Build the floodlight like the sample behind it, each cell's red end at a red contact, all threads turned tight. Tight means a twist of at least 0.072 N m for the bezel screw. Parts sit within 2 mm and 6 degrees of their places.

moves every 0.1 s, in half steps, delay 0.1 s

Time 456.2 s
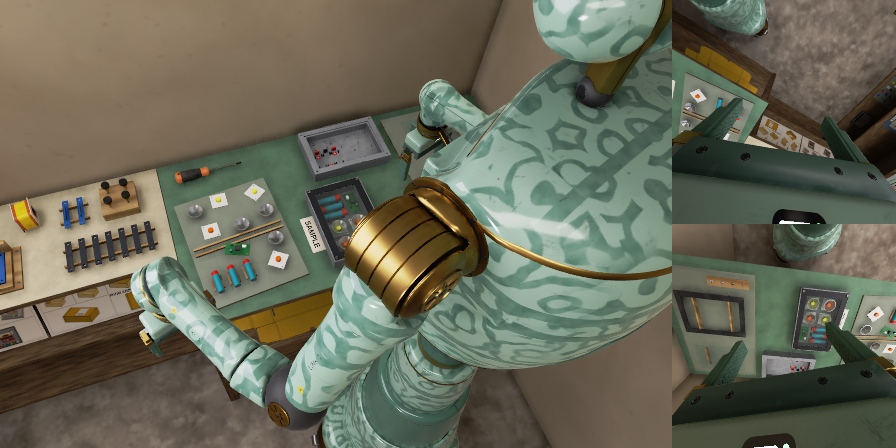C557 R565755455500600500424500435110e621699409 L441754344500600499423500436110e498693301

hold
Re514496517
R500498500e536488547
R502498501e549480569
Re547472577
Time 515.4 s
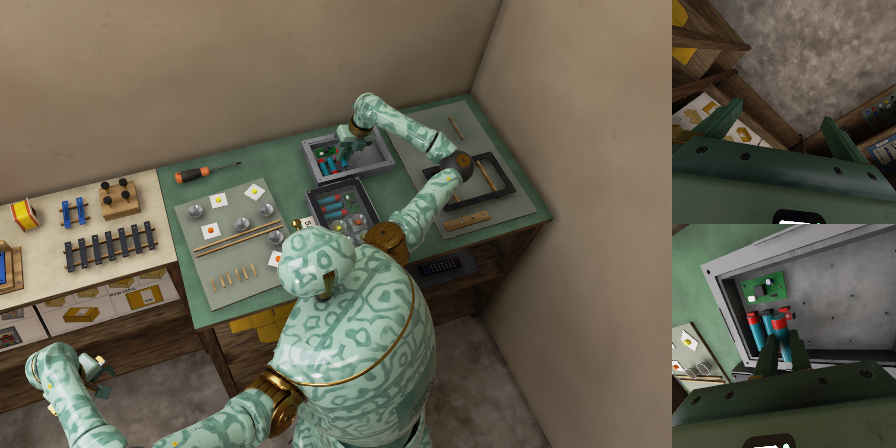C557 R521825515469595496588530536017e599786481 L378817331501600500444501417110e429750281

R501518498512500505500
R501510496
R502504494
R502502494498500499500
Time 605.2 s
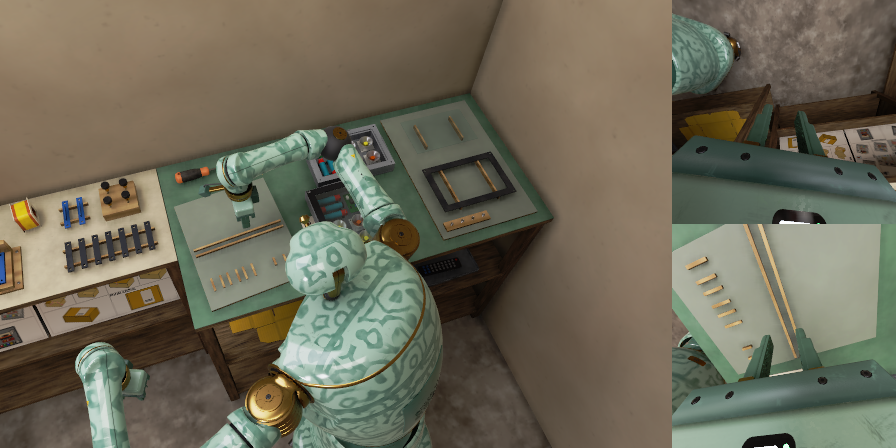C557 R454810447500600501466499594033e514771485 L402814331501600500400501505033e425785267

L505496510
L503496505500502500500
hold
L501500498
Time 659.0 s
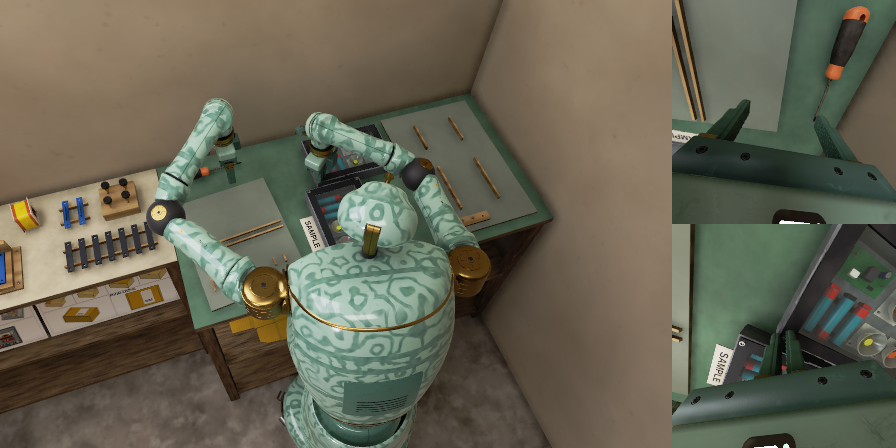C557 R505823494500600501548500588008e572789475 L438811491500600500465500594090e412779428

R501498498
hold
hold
hold
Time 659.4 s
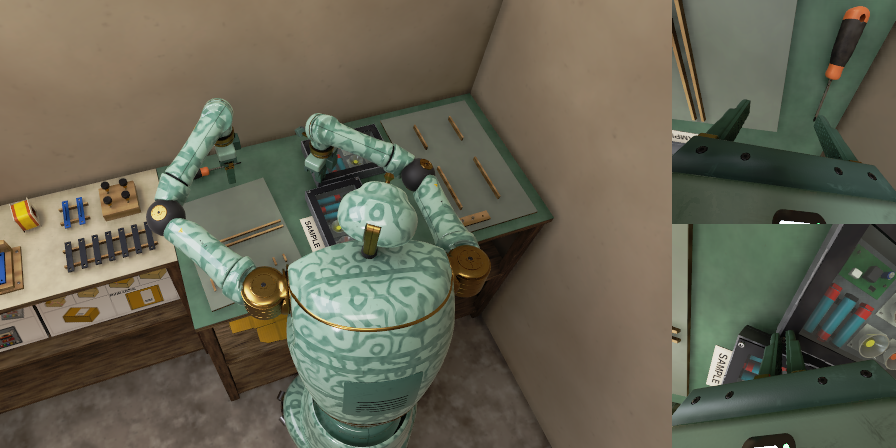C557 R505824494500600500548500588008e572790475 L438811491500600499465500594090e412779428

hold
hold
R500498500500548500500
R500498500500596500500
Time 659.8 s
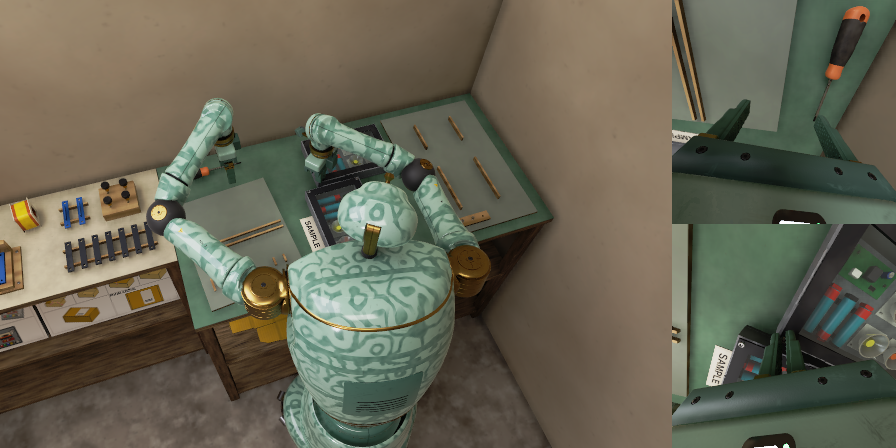C557 R505824494500600501550500586008e572790475 L438811491500600500465500594090e412779428

R500498500500620500500
R500498500498620499500
R498498499498620499500
R498498499500620500500
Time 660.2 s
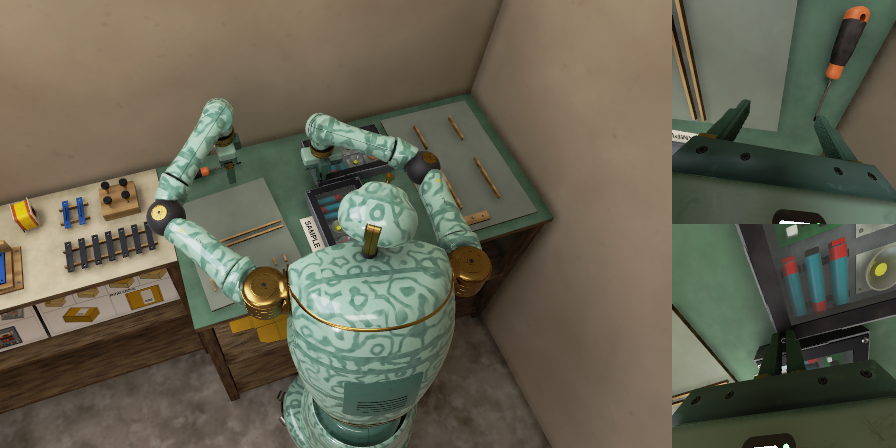C557 R505824494500600500598500519008e574782476 L438811491500600500465500594090e412779428

R498498499500622500500
R498496499499622502500
R498496499499620502500
R497496500500620500500
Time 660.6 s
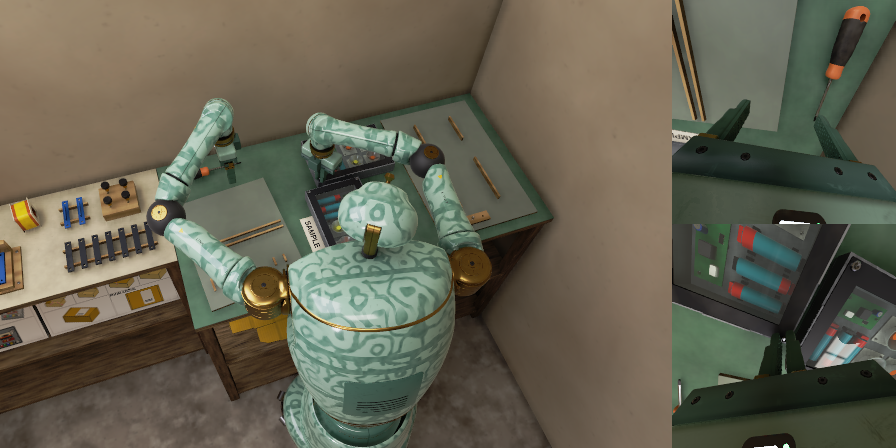C557 R505824494500600500577500437008e575774475 L438811491500600500465500594090e412779428

R496496499500620500500
R496496499500620500500
R496496499499620502500
R496496499499620502500
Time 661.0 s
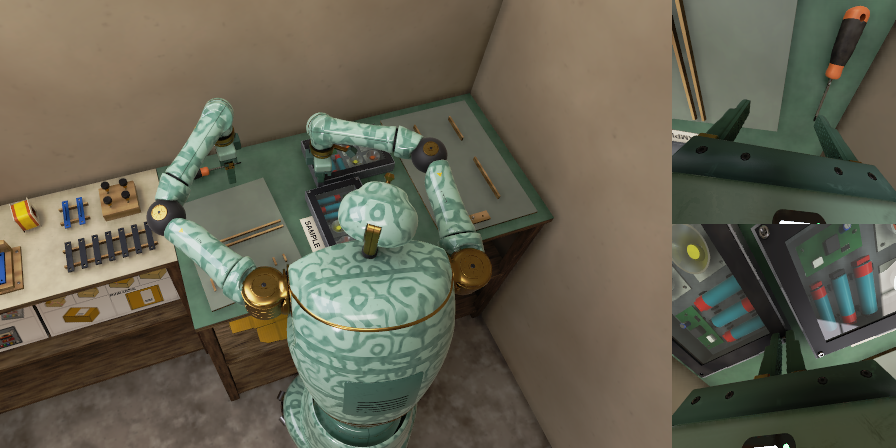C557 R505824494500600501502501400008e575766474 L438810491500600500465500594090e412779428

R496496499499622502500
R496496499499622502500
R496496499499620502500
R497496500499620502500e492474488
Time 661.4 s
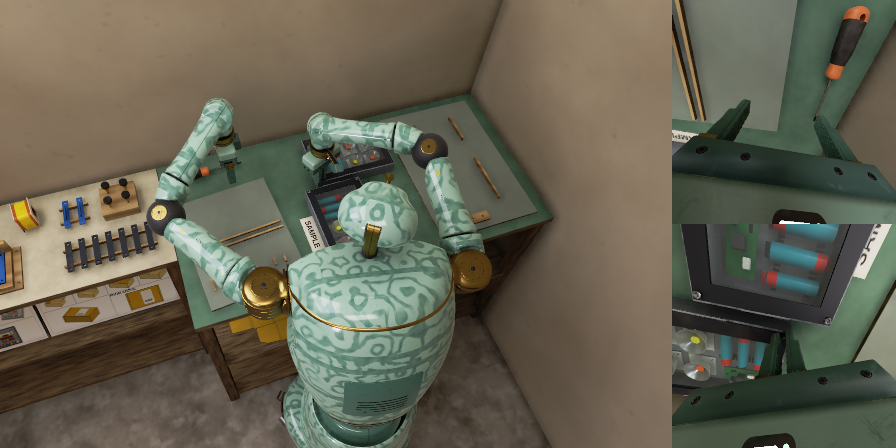C557 R505824494500600500424500435008e574759471 L438810491500600500465500594090e412779428

R497496500499620502500e497488495
R498496499500620500500e500500500
R498496499500620500500e500500500
R498496499499614502500e500504503
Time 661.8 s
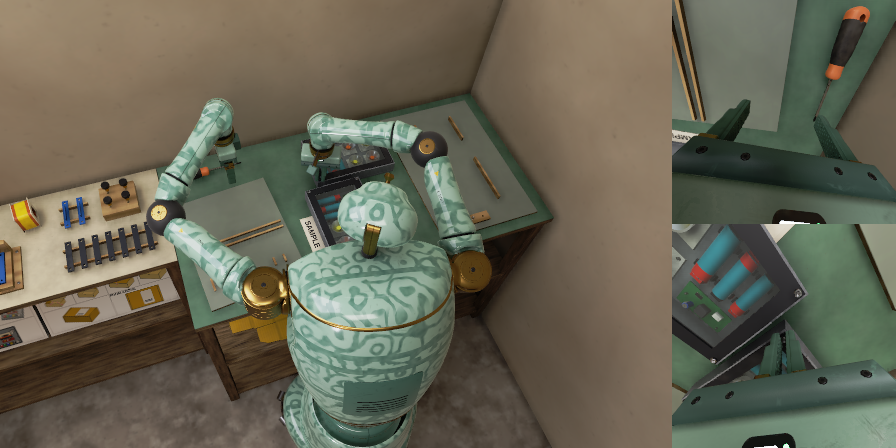C557 R505824494500600501401500516008e573756470 L438811491500600500465500594090e412779428

R498496499499574502500
hold
R498496499502504501500
hold
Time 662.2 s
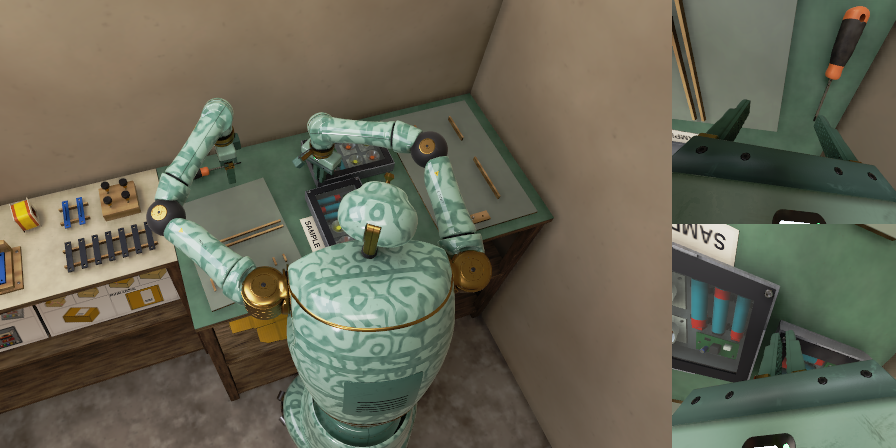C557 R505824494500600501417500556008e573756470 L438811491500600500465500594090e412779428

hold
R498496499500450500510
R498496499502400501508
R501498498503378500500
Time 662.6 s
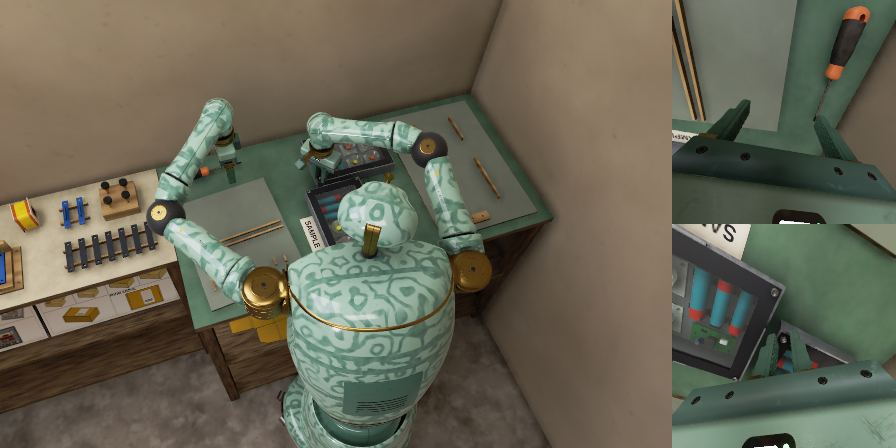C557 R505824494500600501407499536018e573757470 L438810491500600500465500594090e412779428

R503500500503378500500
R501500498501378498500
R501500498501378498500
R501500498501378498500
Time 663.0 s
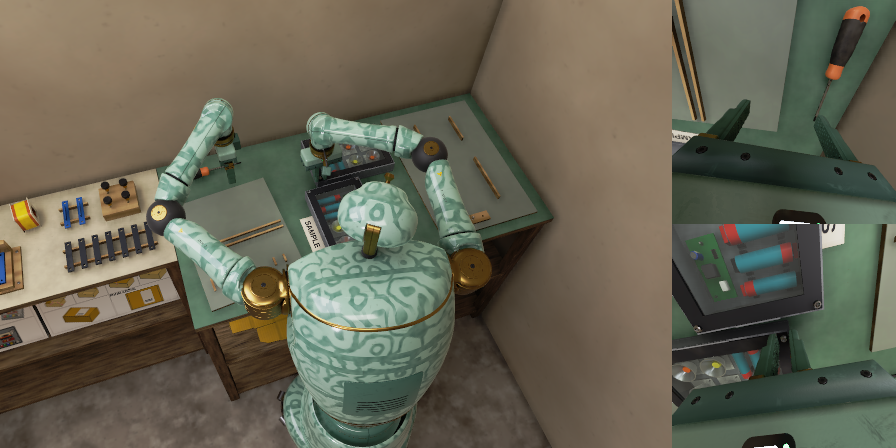C557 R505824494499600501413500450016e575766474 L438811491500600500465500594090e412779428

R501500498501378498500
R501500498502378501500
R500500497502378501500
R501500498501378498500
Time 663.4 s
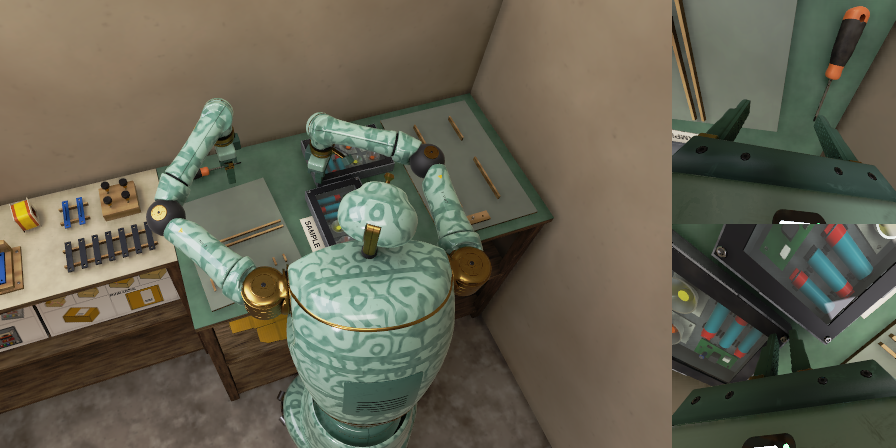C557 R505824494499600500484500401016e576775475 L438811491500600500465500594090e412779428

R498500499501378498500
R500500497501378498500
R501500498503378500500
R501498498502378501500
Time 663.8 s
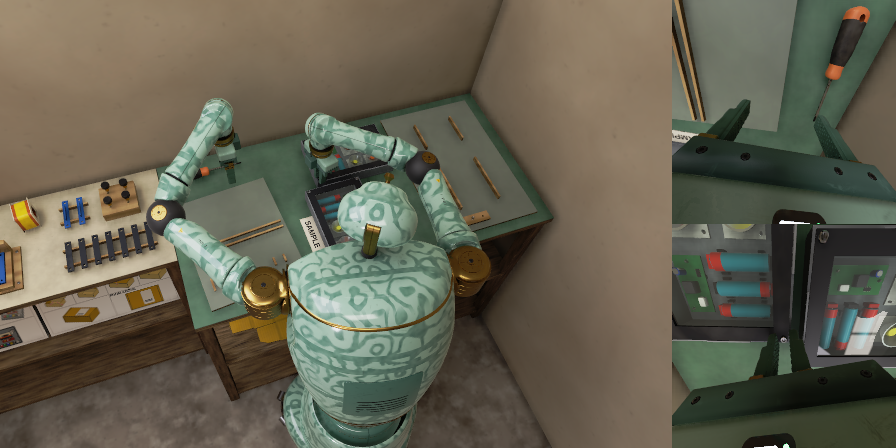C557 R505824494500600500566500425016e574782476 L438811491500600500465500594090e412779428

R501498498500378500500
R501500498501378498500
R500500500503378500500
R500500500502378501500e494516498
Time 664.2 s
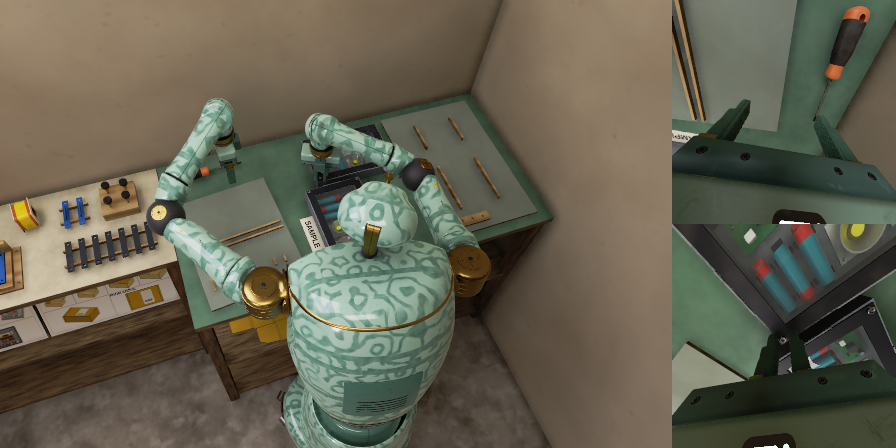C557 R505824494500600500600500504016e572789475 L438811491500600500465500594090e412779428

R500498497502378501500e500500500
R501498498502378501500e502494501
R501500498501378498500e502498501
R500500500501378498500e500500500
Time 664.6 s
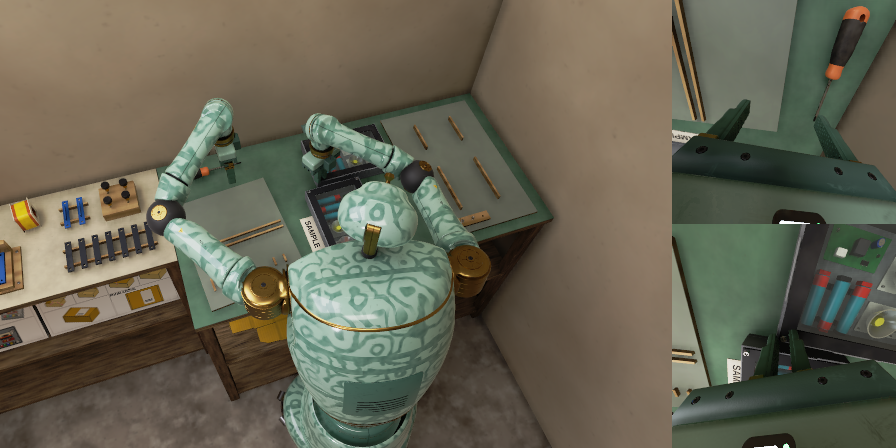C557 R505824495500600501560499580016e572791475 L438811491500600500465500594090e412779428

R498498499500378500500e498506499
R501498498502378501500e496512499
R501500498502394501492
R500498500500476500500
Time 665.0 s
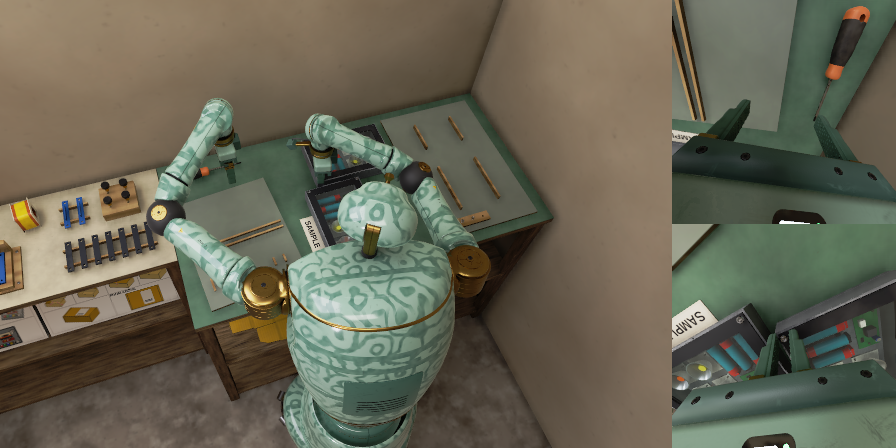C557 R505824495500600501477499597016e571792475 L438811491500600500465500594090e412779428

R500500497498566499500
R500498497500614500500
R498498499499622502500
R500498500499622502500
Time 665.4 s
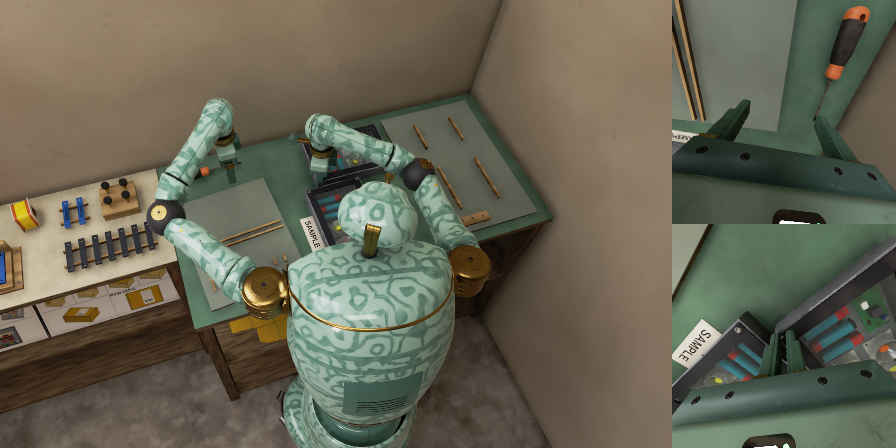C557 R505824494500600501521499598009e572789475 L438811491500600500465500594090e412779428

R500498500500622500500
R500498500500622500500
R500498500500622500500
R500496500500624500500
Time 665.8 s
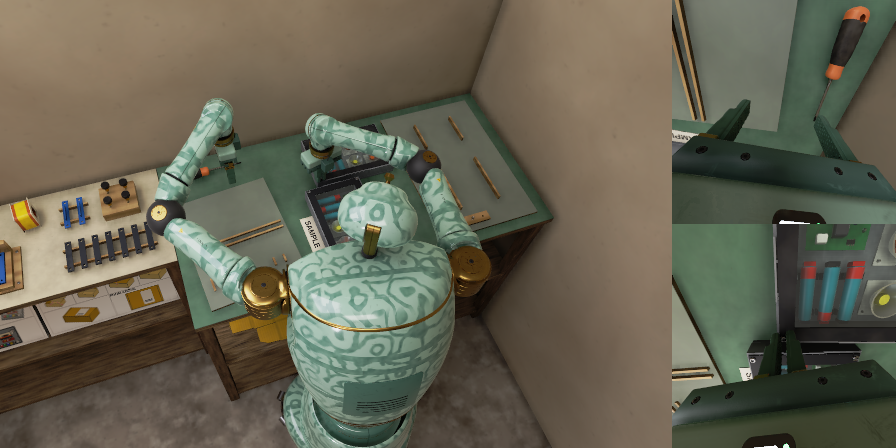C557 R505824494500600501589500545009e575781476 L438811491500600500465500594090e412779428

R500496500499624502500
R500496500499622502500
R501496498498622499500
R500496497498622499500
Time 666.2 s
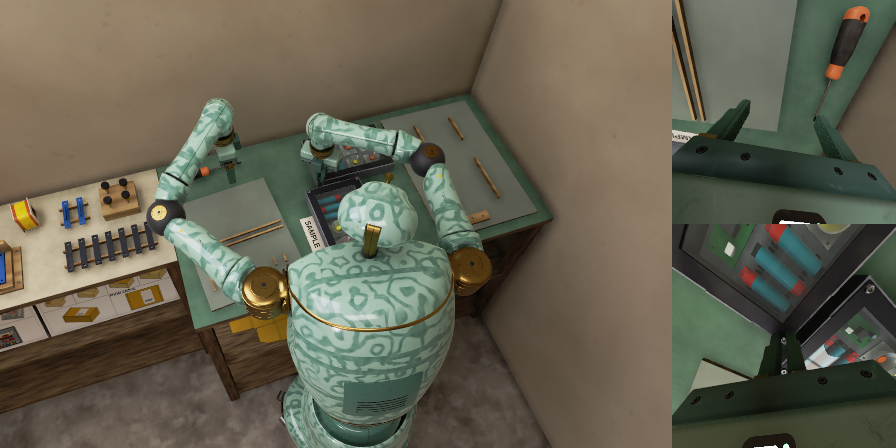C557 R505824494500600501591501459009e575773475 L438811491500600500465500594090e412779428

R498496499500622500500
R498496499499622502500
R498496499499622502500e493456486
R498496499499622502500
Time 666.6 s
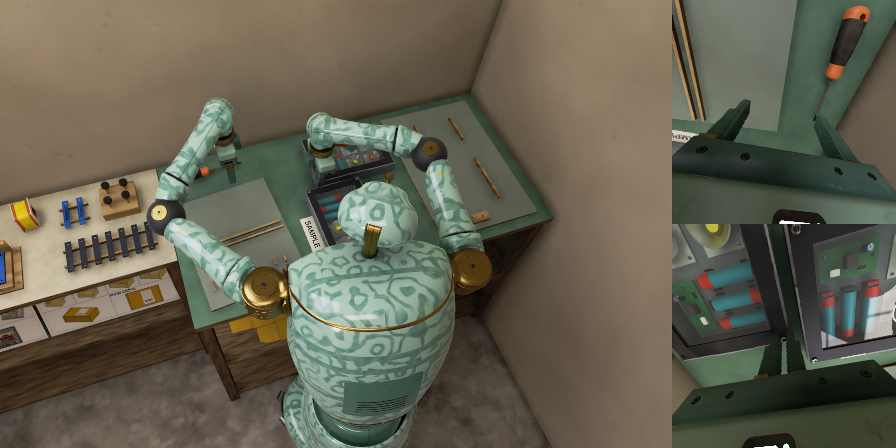C557 R505824495499600500526500403009e575766473 L438811491500600500465500594090e412779428

R498496499498622499500
R498496499497622500500
R498496499499622502500e497482492
R500496497499622502500e501494498
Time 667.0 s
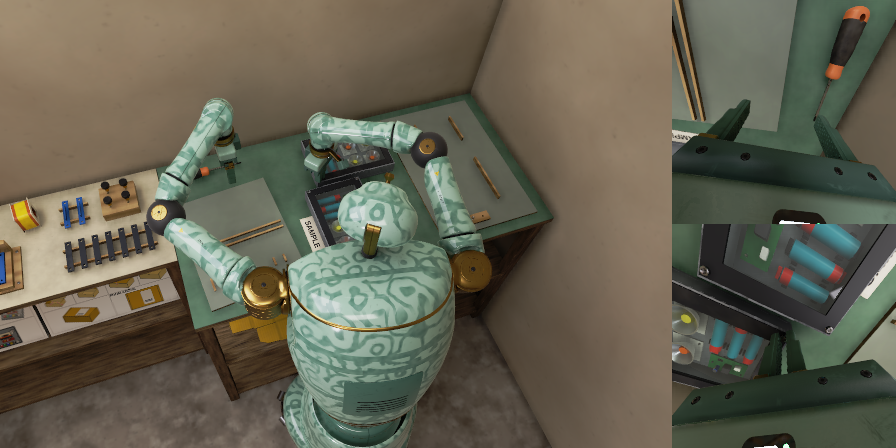C557 R505824495500600500442500419009e573757470 L438811491500600500465500594090e412779428

R500496497497622500500e497494497
R500496497497622500500e498498499
R498496496500622500500e500500500
R498496496499622502500e503504503
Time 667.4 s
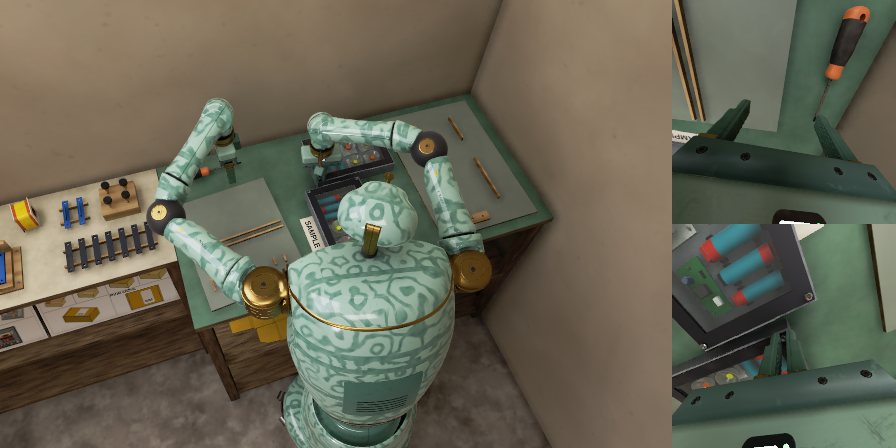C557 R505824495500600501400500494009e573756470 L438810491500600500465500594090e412779428

R498496496499614502500
R497496497499572502500
R497496497500528500500
R497496497499504502500
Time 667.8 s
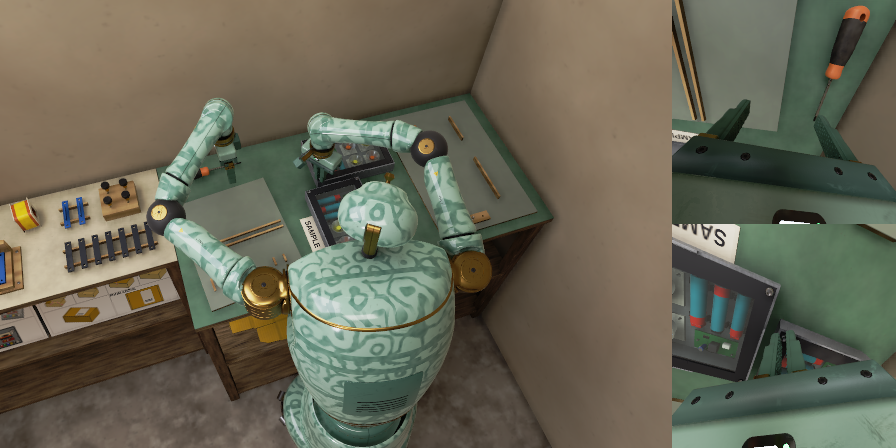C557 R505824495500600501417499556009e572755469 L438810491500600500465500594090e412779428

hold
R500498497500500500500
hold
hold
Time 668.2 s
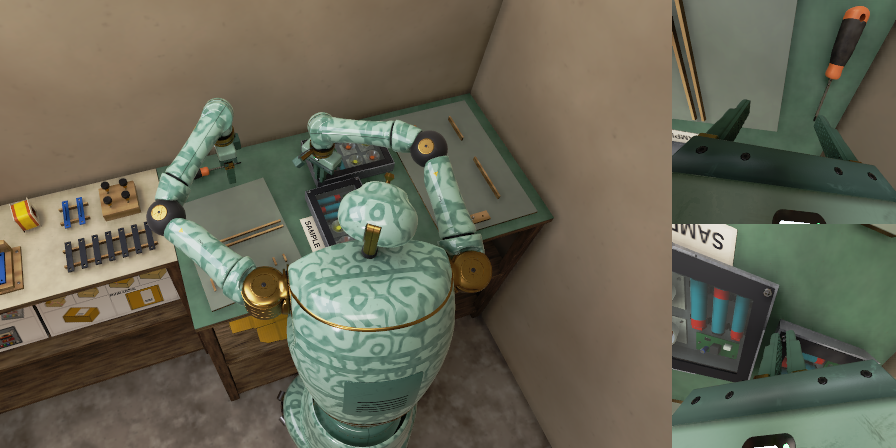C557 R505824495500600501418500557009e572755469 L438811491500600500465500594090e412779428

R498498499
R501498498500500500500
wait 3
R500498497500490500507
R500498497502446501500e516534519
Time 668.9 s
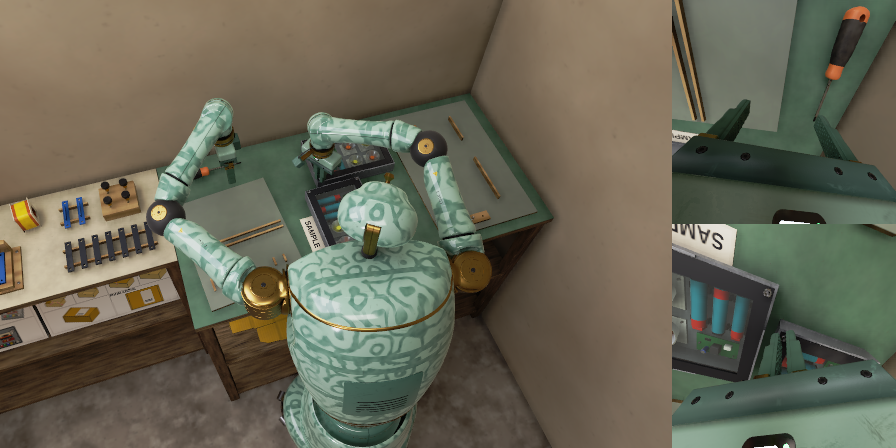C557 R505824495500600501418500558009e572755469 L438811491500600500465500594090e412779428

R497496497502402501500
R500498500500382500500
R500500500501378498500
R501500498503378500500
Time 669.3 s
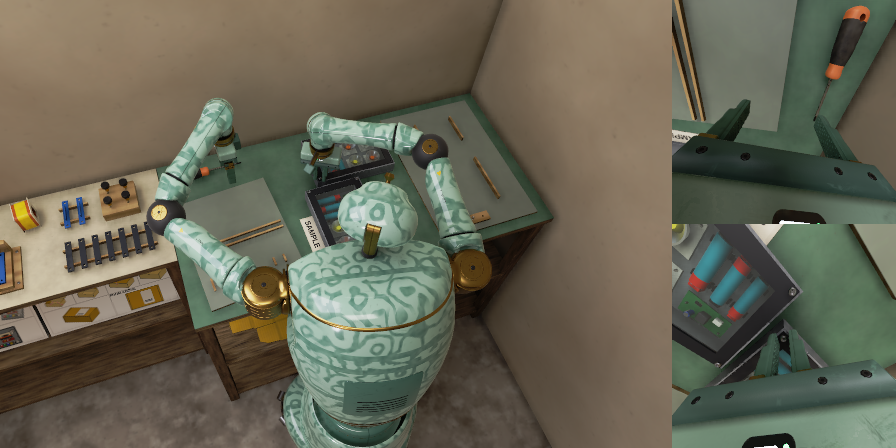C557 R505824494499600501400499503016e575762472 L438811491500600500465500594090e412779428

R501500498502378501500
R501500498501378498500
R501500498501378498500
R500500497501378498500
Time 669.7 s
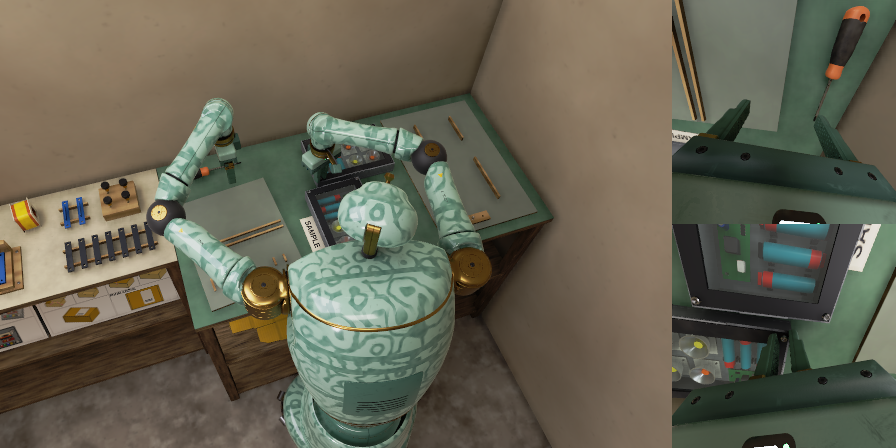C557 R505824495499600501434500425016e576771475 L438811491500600500465500594090e412779428

R501500498501378498500
R501500498503378500500
R501500498502378501500
R501500498500378500500
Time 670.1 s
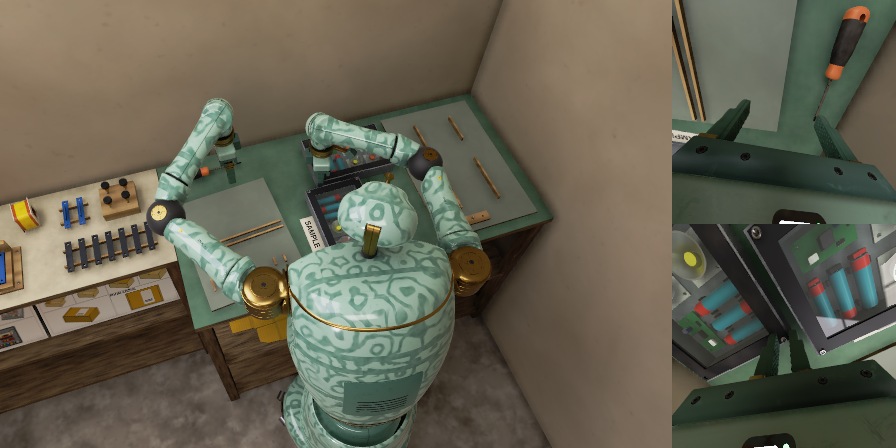C557 R505824495500600501517501401016e575779476 L438811491500600500465500594090e412779428

R501500498501378498500e493524499
R501498498503378500500
R500498497503378500500
R500500497500378500500
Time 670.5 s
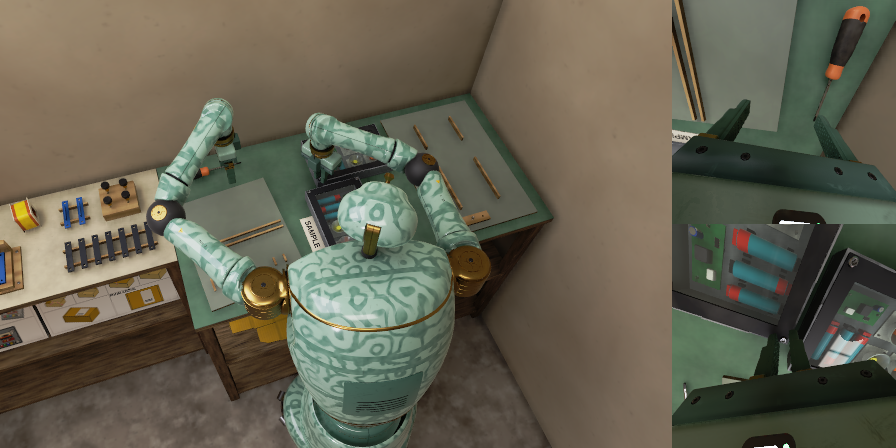C557 R505824495500600501587500451016e574785476 L438811491500600500465500594090e412779428

R500500500500378500500
R500500500503378500500e493520496
R501498498503378500500e498506499
R501498498503378500500e500500500
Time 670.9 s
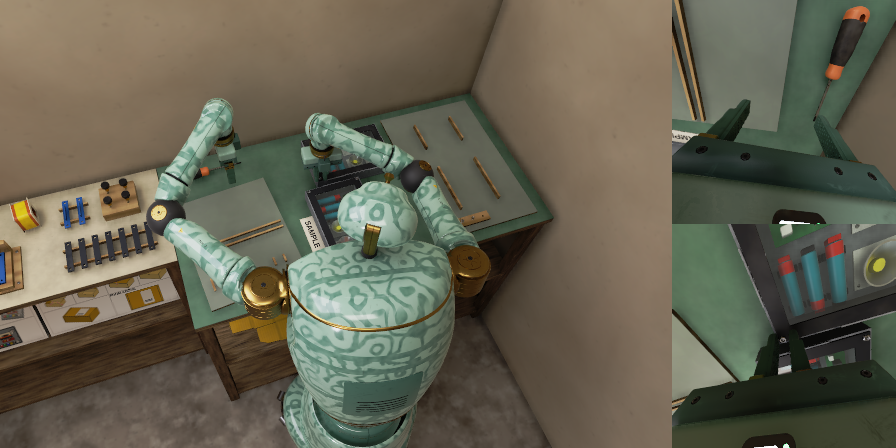C557 R505824495500600501593500536016e572791475 L438811491500600500465500594090e412779428

R500500500500378500500e502498501
R500500500500378500500e502498501
R501498498500378500500
R501498498502378501500
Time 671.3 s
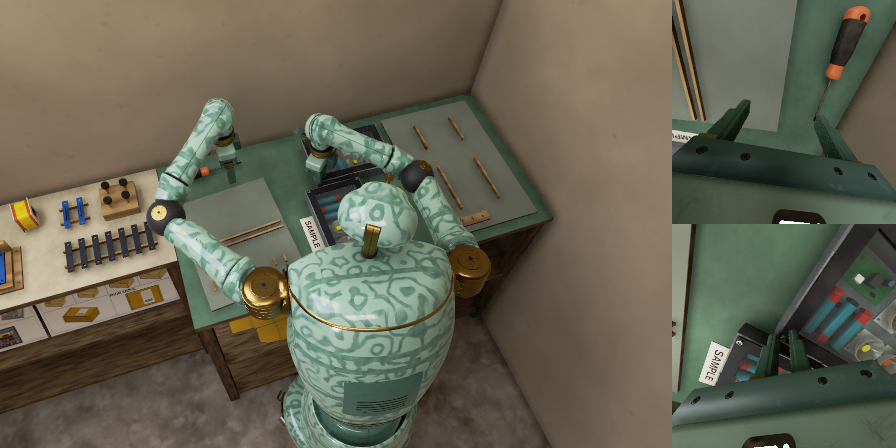C557 R505824495500600501531499595016e572791475 L438811491500600500465500594090e412779428

R500500497502394501492
R498500499500476500500
R500498497498566499500
R500498497500614500500
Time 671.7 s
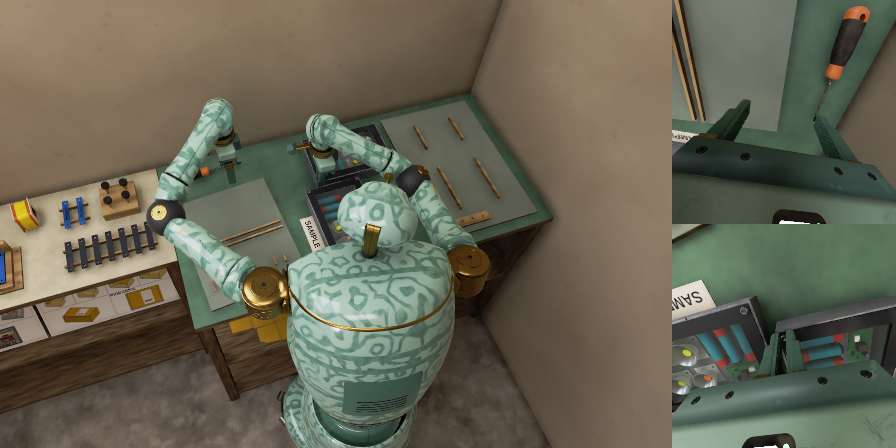C557 R505824495499600501471499596008e570795474 L438811491500600500465500594090e412779428

R500498500500624500500
R500498500500624500500
R500498500500624500500
R500498500500624500500
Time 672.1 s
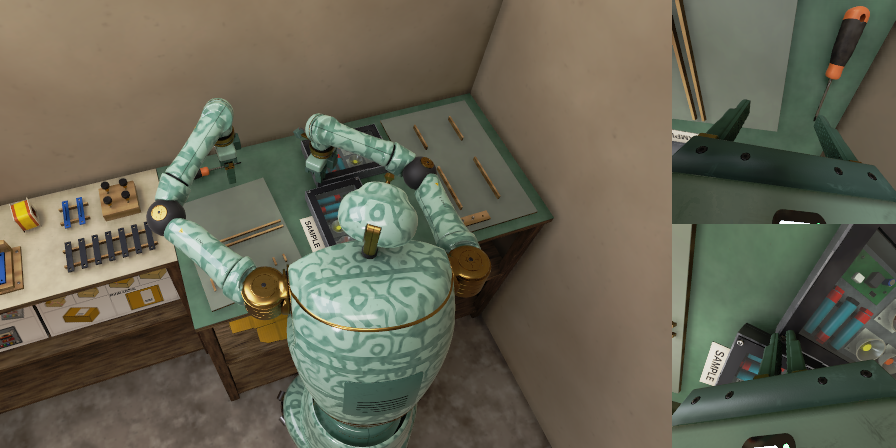C557 R505824494500600501552499586009e573787476 L438810491500600500465500594090e412779428

R500498500499624502500
R500496500499622502500
R500496500500622500500
R501496498498622499500
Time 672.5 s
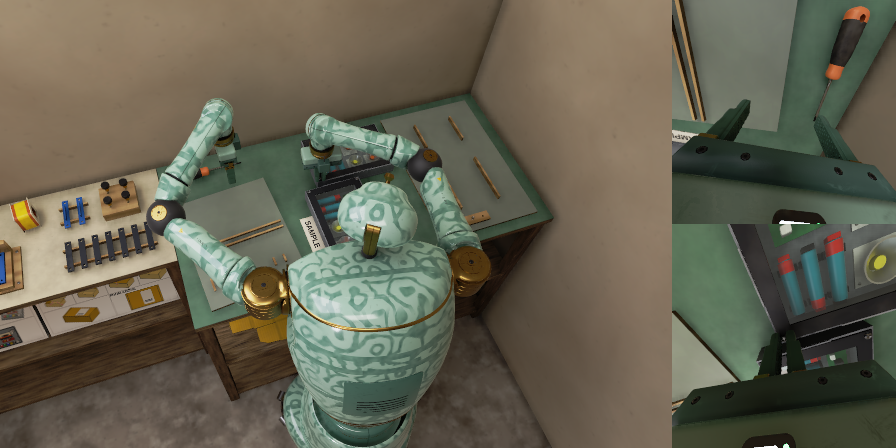C557 R505824494500600501599500514009e575779476 L438811491500600500465500594090e412779428

R501496498500622500500
R501496498499622502500
R500496500499622502500
R500496500498622499500
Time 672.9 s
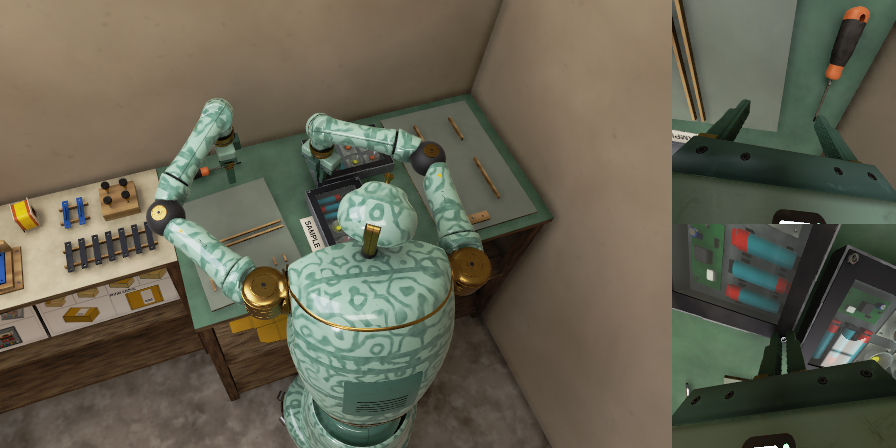C557 R505824494499600501573501432008e576771475 L438811491500600500465500594090e412779428

R500496500498622499500
R500496500498622499500
R498496499499622502500
R498496499499622502500e489456482
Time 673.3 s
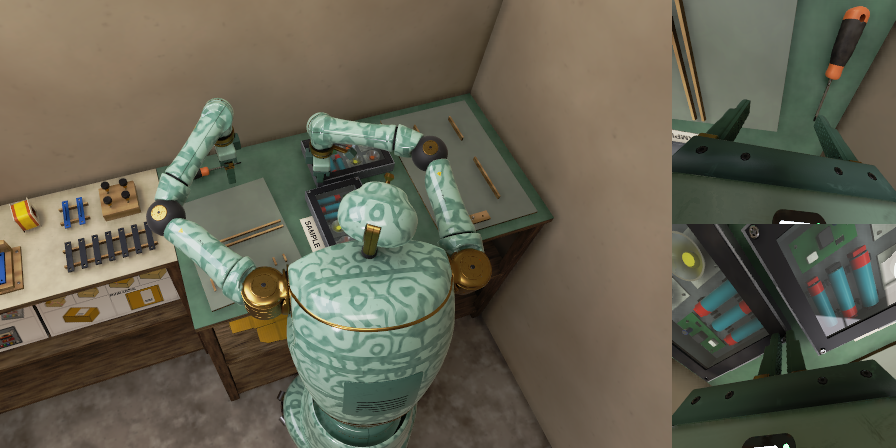C557 R505824494500600500494500400008e575763473 L438811491500600500465500594090e412779428

R498496499500622500500e492468485
R500496497498622499500e491484492
R500496497499622502500e500492497
R500496497499622502500e501496498
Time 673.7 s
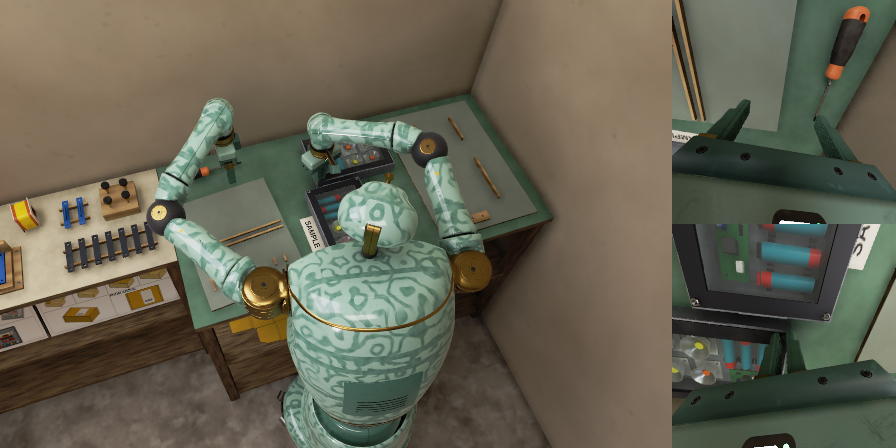C557 R505824495500600501419500442008e573757470 L438811491500600500465500594090e412779428

R500496497499622502500e501496498
R500496497499622502500e501496498
R498496499499614502500e498498499
R498496499499574502500
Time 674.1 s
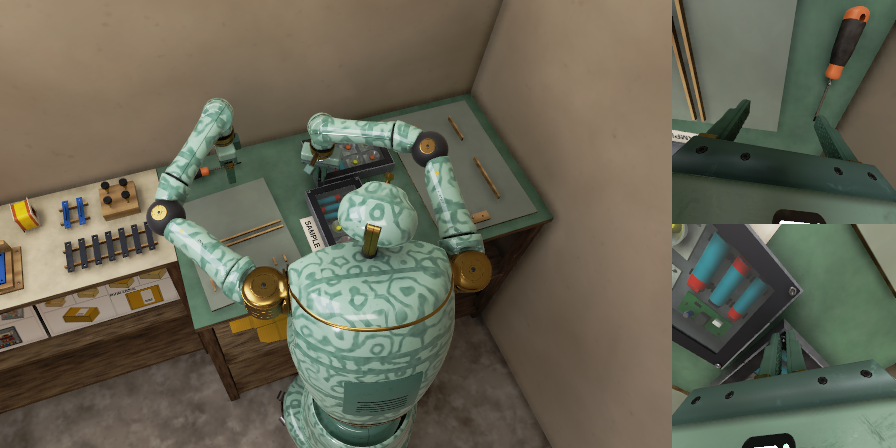C557 R505824495500600501404499526008e573756470 L438811491500600500465500594090e412779428

hold
hold
R498496499500500500500
hold
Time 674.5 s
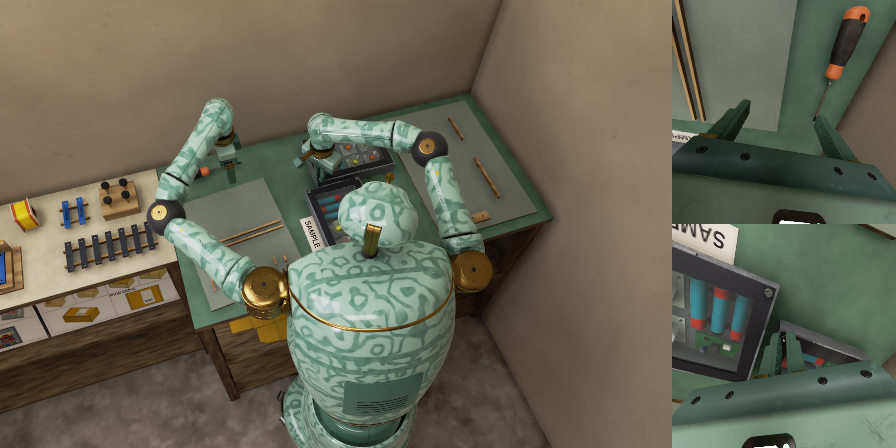C557 R505824495500600501417499556008e573756469 L438811491500600500465500594090e412779428

hold
R498496499502450501507
R500496497502400501500
R500496497500376500500
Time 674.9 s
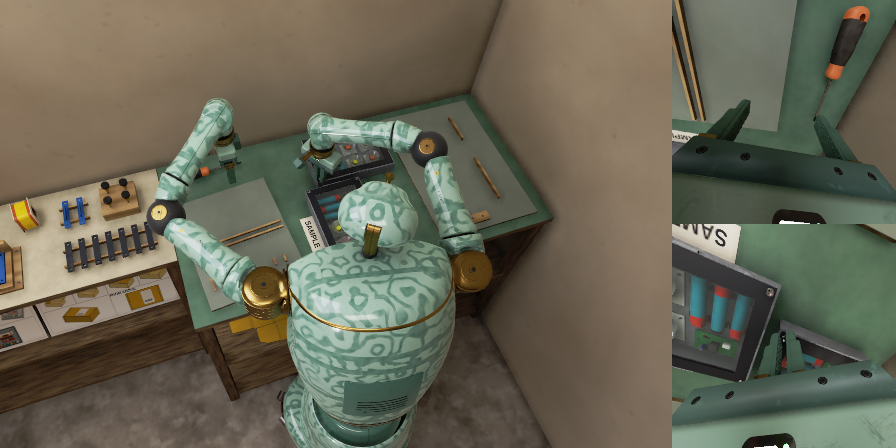C557 R505824495500600501411499546010e573757470 L438811491500600500465500594090e412779428

R501500498501376498500
R500500500503378500500
R501500498502378501500
R501500498501378498500
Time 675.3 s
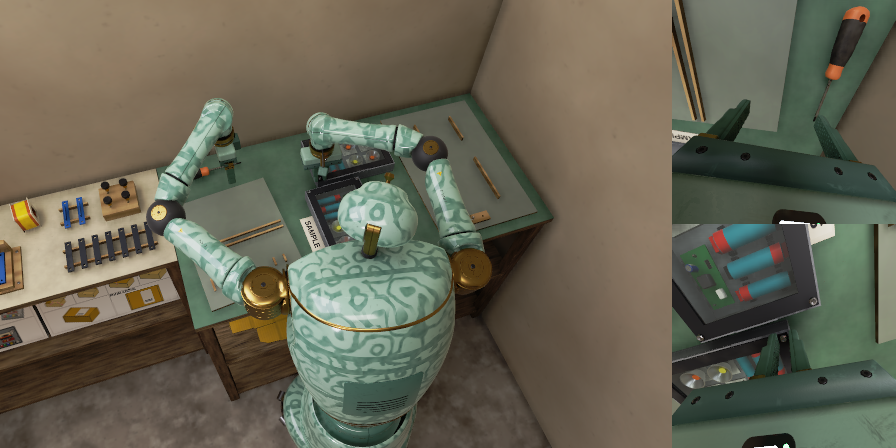C557 R505824494499600501408500460015e575765473 L438811491500600500465500594090e412779428

R501500498501378498500
R501500498501378498500
R501500498503378500500
R501500498503378500500
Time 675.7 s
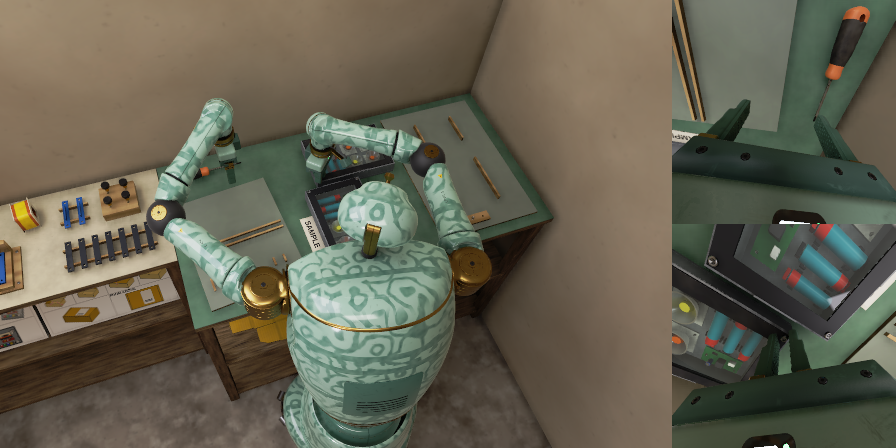C557 R505824494500600500473500404015e576774475 L438811491500600500465500594090e412779428

R501500498501378498500
R501500498501376498500
R500500500500378500500
R501498498500378500500
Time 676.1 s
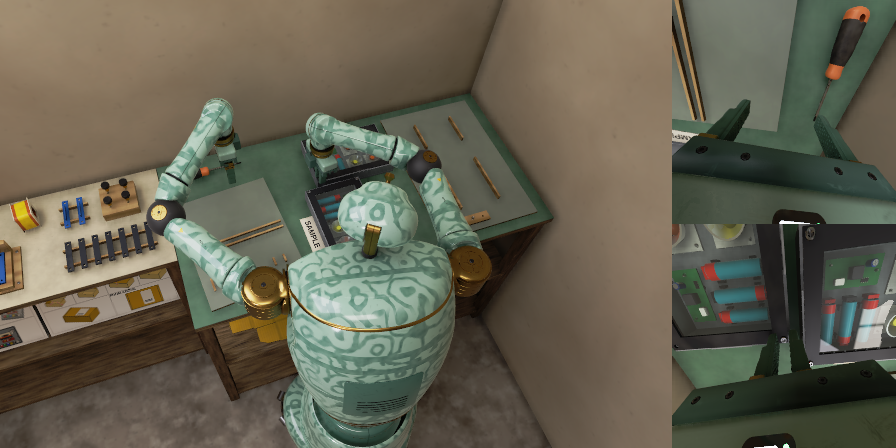C557 R505824494500600501558501418015e575782476 L438811491500600500465500594090e412779428

R500498497503378500500
R500500497503378500500
R501500498503378500500
R500500500500378500500e496516499
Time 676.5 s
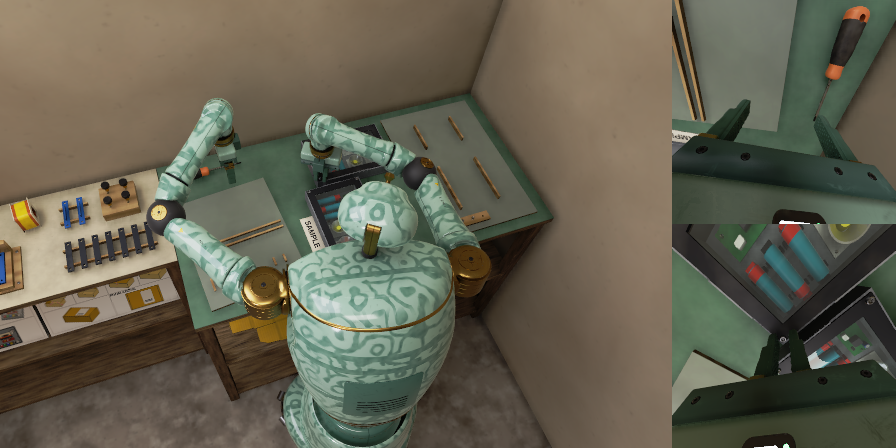C557 R505824494500600501600500493015e572789475 L438811491500600500465500594090e412779428

R500500500500378500500e499502502
R500498500502378501500e502500501
R501498498502378501500e500504500
R501498498503378500500e500504500
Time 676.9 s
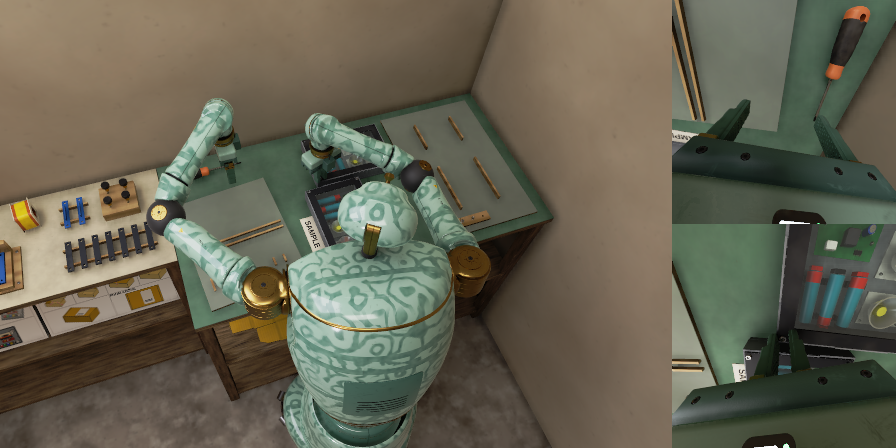C557 R505824495500600501569500572015e572791475 L438811491500600500465500594090e412779428

R500500497501378498500e497504500
R498500499500378500500
R500498500500394500493
R501498498500476500500
